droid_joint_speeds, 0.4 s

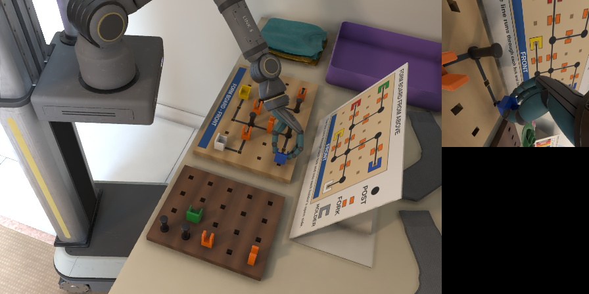R joints -43 68 -51 105 -7 9 37, 508 -122 822, -22 -54 -81, 93 -36 -2, 25, tips 13 20 104, 18 57 105, 3 58 106. Torso joints 578. Base. Camera 304 -762 1573, 4 65 -76, 100 0 6

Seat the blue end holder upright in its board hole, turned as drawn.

[0.00, 0.09, 0.01, -0.04, 0.03, -0.01, 0.04, 0.88, 0.000, 0.000, 0.000, 0.000, 0.000, 0.000, 0.000, 0.000, 0.000, 0.000, 0.000, 0.000, 0.000]
